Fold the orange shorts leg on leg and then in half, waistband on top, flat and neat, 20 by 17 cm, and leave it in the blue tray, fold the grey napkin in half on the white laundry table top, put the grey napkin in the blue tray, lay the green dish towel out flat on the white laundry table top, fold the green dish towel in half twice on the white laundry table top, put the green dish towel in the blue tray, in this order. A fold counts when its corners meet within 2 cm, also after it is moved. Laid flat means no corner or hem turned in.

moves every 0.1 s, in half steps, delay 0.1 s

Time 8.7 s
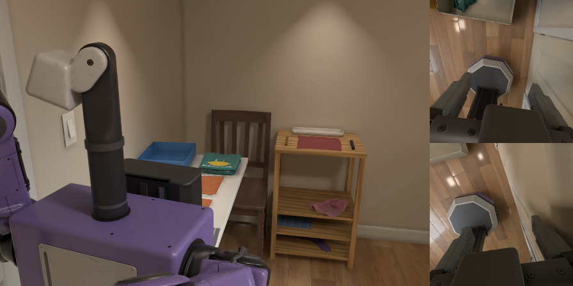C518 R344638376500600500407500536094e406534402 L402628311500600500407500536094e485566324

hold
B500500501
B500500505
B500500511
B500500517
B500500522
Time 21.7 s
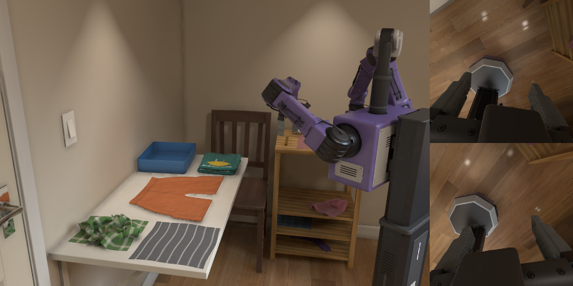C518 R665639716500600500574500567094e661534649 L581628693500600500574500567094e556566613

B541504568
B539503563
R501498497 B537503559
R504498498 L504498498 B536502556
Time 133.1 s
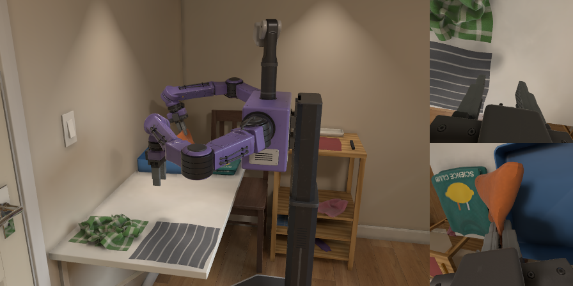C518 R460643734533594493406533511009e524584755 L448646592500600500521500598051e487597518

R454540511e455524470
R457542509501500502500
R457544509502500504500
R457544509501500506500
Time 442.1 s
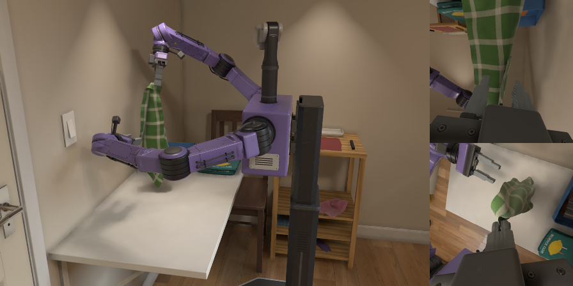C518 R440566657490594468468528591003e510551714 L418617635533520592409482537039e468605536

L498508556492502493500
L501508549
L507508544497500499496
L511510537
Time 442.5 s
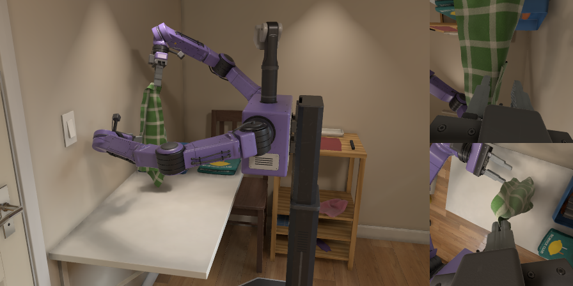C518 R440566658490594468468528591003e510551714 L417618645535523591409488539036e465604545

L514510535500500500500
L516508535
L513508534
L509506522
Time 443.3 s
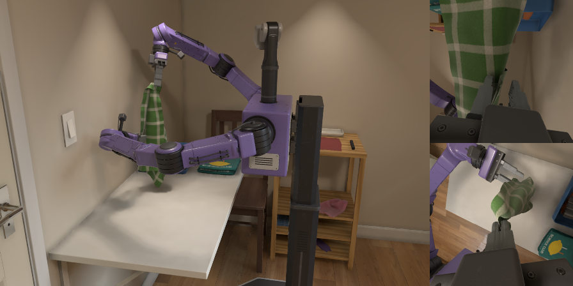C518 R440566658490594468468528591003e510551714 L421621654536523591409488539029e464606549

L500500500
hold
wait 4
L502500499500500500485
hold
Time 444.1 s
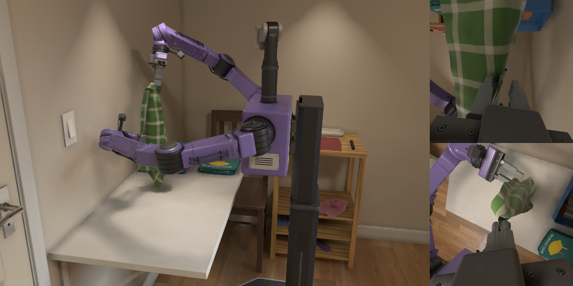C518 R440566658490594468468528591003e510551714 L421621654536523591409488539029e464606549

hold
hold
L500500500500500500486
hold
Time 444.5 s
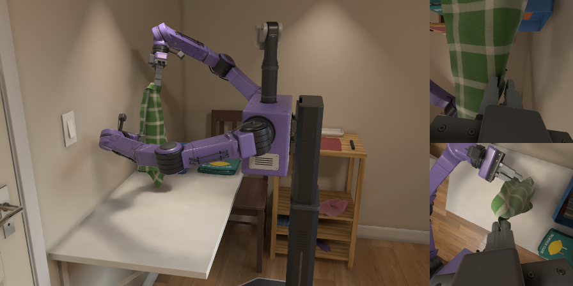C518 R440566658490594468468528591003e510551714 L421621654536523591409488539006e464606549

hold
hold
hold
hold
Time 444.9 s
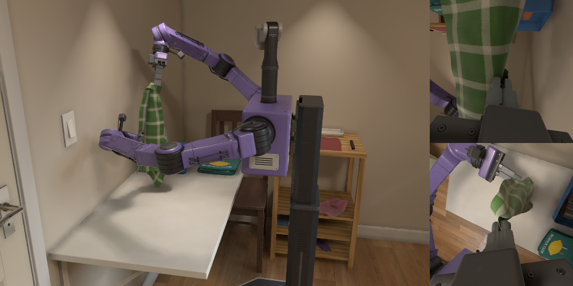C518 R440566658490594468468528591003e510551714 L421621654536523591409488539006e464606549

hold
hold
hold
hold
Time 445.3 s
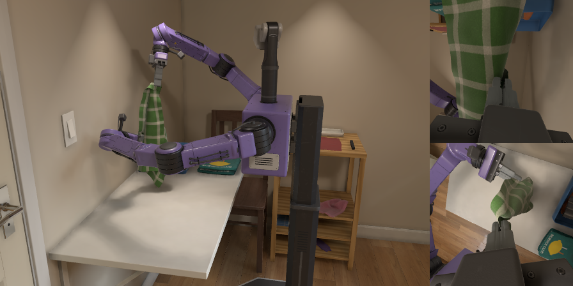C518 R440566658490594468468528591003e510551714 L421621654536523591409488539006e464606549

hold
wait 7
R500496500 L500496500
R500486500e498490501 L500486500e499480498
R500470500e498476501 L500470500e499466498
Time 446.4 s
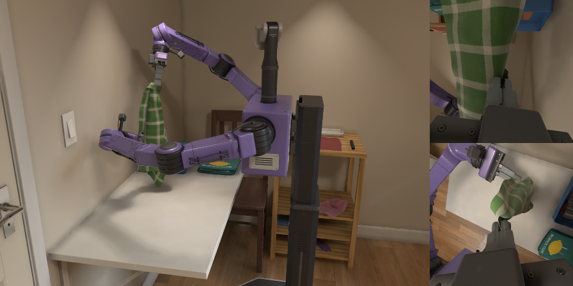C518 R440566658490594468468528591003e510551714 L421621654536523591409488539006e464606549

R500454500e498458501 L500454500e499450498
R503440501e501446497 L503440501e499444498
R502434499e502442495 L503434501e499442498
R502438499e500442496 L502438499e499444498
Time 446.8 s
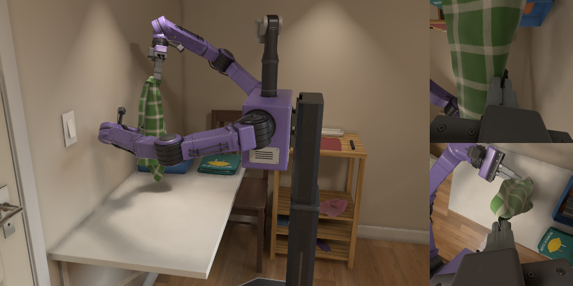C518 R440558658490594468468528591003e510545714 L421613654536523591409488539006e464599549

R500442500e501444497 L500442500e500444500
R500446500e500446500 L500446500e500446500
R500448500e501448502 L500448500e500446500
R500448500e501448502 L500448500e500448500
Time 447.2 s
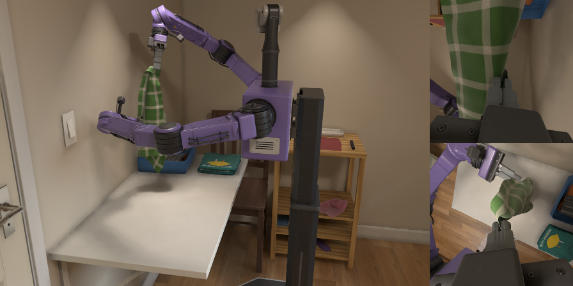C518 R440548658490594468468528591003e510536713 L421602654536523591409488539006e464589549

R500448500e499448503 L500448500e500448500
R500444500e500446500 L500444500e500446500
R500446500e501446502 L501448502e500446500
R500456500e499450507 L500456500e500450500
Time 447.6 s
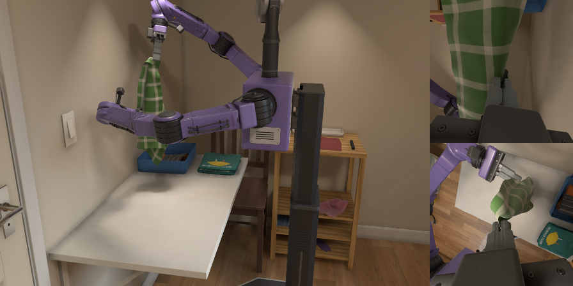C518 R440539658490594468468528591003e509526713 L421593654536523591409488539006e464580549

R500472500e500464509 L500472500e500464500
hold
hold
hold
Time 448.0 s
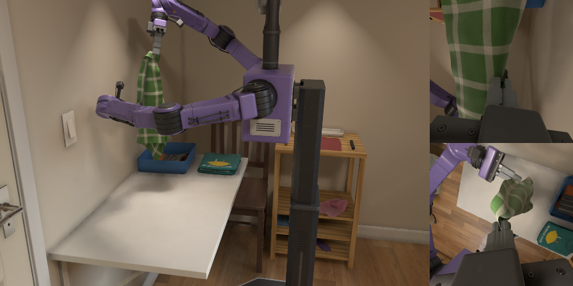C518 R440534658490594468468528591003e509520714 L421589654536523591409488539006e464573549

R500498500 L500498500
hold
hold
hold
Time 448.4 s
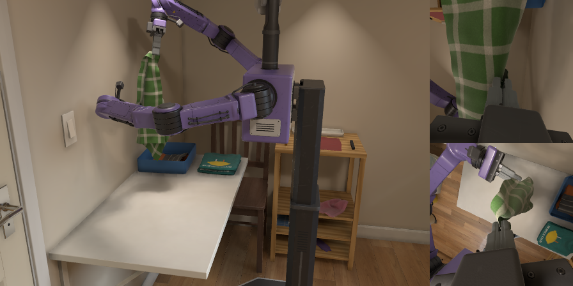C518 R440534658490594468468528591003e509520714 L421589654536523591409488539006e464573549

hold
hold
R494512505504492503500 L494498489489496506500
R487526509509482504500 L488494477478492509500
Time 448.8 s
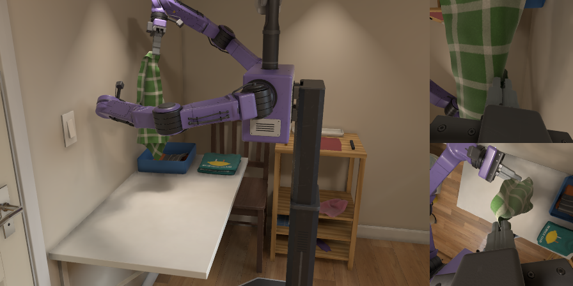C518 R440534658490594468468528591003e509520714 L421589654536523591409488539006e464573549

R481536515513476507500 L483492468471490513500
R478538514515474508500 L481492465468490512500
R478538514515474508500 L483494464468490512500
R478540514515474508500 L481492465468488512500
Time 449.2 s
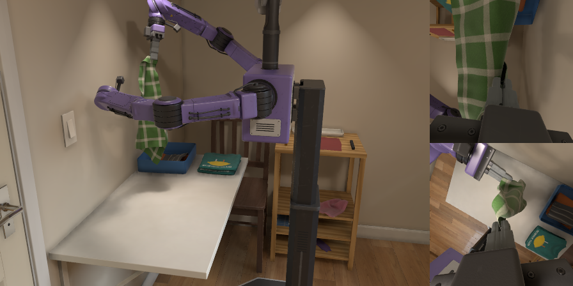C518 R436540660491596473455520587003e508522714 L418588649528540587408487536006e464567545

R479540516514474509500 L483492464469488514500
R479538516514474509500e483524502 L481490465467490515500
R479538516514474509500 L483490464467490515500
R477538517514476509500 L481490465468490512500
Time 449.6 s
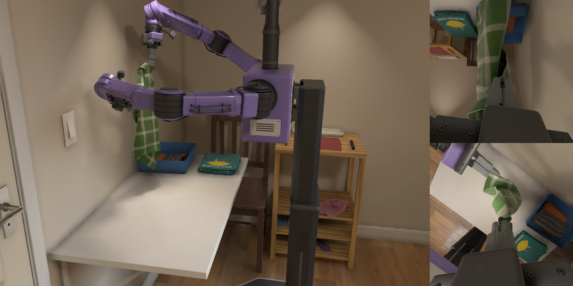C518 R433547662490597480442511581003e505525714 L415586643519557580406486532006e466559542

R477538517515476508500 L483492464468490512500
R476538515515474508500 L482490462468490512500
R478538514515474508500 L482490462467490515500
R478538514514474509500 L482488462469488514500
